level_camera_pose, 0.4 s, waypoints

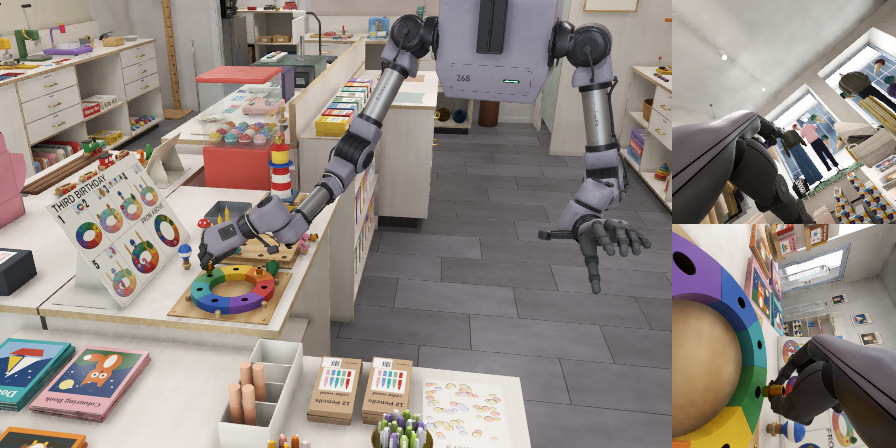R -334 721 1372, -52 76 39, -73 -16 -66, 5, tips 15 32 124, 21 59 125, 5 44 67, -12 42 59, -27 39 53. L 476 510 939, -8 45 -89, 3 89 45, 96, tips 15 12 123, 26 -105 124, 5 -106 125, -16 -106 122, -40 -102 103. Base. Camera 779, 0 41 91, 100 1 0
R417680593448576539427484434005t500500500i500500500m500500500r500500500l500500500 L619627485492545411503589545096t500500500i500500500m500500500r500500500l500500500 B500500500

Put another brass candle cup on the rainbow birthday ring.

R417683593448576539427484434000t501505498i500495498
